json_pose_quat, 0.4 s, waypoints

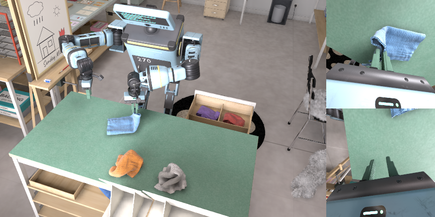R 508 -256 941, -1 0 -100, 94 35 -1, 31. L 535 41 919, 1 1 -100, 39 -92 0, 7. Base. Camera 1787 541 2019, -75 -20 -63, -29 96 4
{"right": {"position": [0.508, -0.256, 0.941], "rotation": [0.002, -0.568, -0.823, 0.003], "gripper": 0.031}, "left": {"position": [0.535, 0.041, 0.919], "rotation": [0.002, -0.980, -0.201, -0.004], "gripper": 0.007}, "base": [0.000, 0.000, 0.000]}

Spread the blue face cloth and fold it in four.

{"right": {"rotation": [0.002, -0.569, -0.823, 0.002]}, "left": {"position": [0.537, 0.036, 0.918], "rotation": [0.001, -0.980, -0.201, -0.004], "gripper": 0.008}, "base": [0.001, 0.000, 0.000]}
